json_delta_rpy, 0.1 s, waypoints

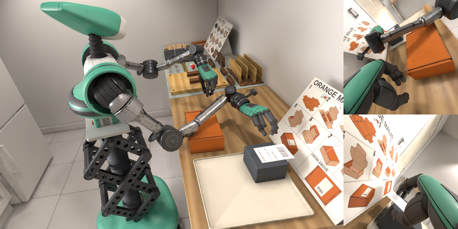R 557 -456 989, 6 -64 -77, 12 -76 64, 33, tips 15 23 124, 24 71 125, 6 71 125, -10 40 66, -21 39 60. L 490 -80 1012, 0 -6 -100, -5 100 -6, 23, tips 15 -28 124, 24 -66 126, 6 -66 126, -10 -40 66, -22 -39 60. Base. Camera 35 -992 1549, 23 81 -54, 93 -34 -12

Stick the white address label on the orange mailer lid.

{"right": {"position": {"x": 12.6, "y": -3.6, "z": -8.6}, "rotation": {"roll": -3.9, "pitch": -1.1, "yaw": -7.5}, "grip": 0.34, "thumb": {"thumb_x": 0.1, "thumb_y": -0.1, "thumb_z": 0.0}, "index": {"index_x": -0.2, "index_y": -1.0, "index_z": 0.0}, "middle": {"middle_x": 0.0, "middle_y": -0.7, "middle_z": 0.3}, "ring": {"ring_x": 0.0, "ring_y": 0.0, "ring_z": -0.1}, "little": {"little_x": 0.2, "little_y": -0.1, "little_z": 0.0}}, "left": {"position": {"x": -0.1, "y": 0.0, "z": -0.2}, "thumb": {"thumb_x": 0.2, "thumb_y": 0.2, "thumb_z": 0.0}, "index": {"index_x": 0.5, "index_y": 0.2, "index_z": -0.7}, "middle": {"middle_x": 0.0, "middle_y": -0.2, "middle_z": 0.1}, "ring": {"ring_x": 0.0, "ring_y": 0.0, "ring_z": 0.1}, "little": {"little_x": 0.2, "little_y": 0.0, "little_z": 0.2}}, "base": {"forward": -1.0, "left": -0.6, "turn_left": 0.0}}
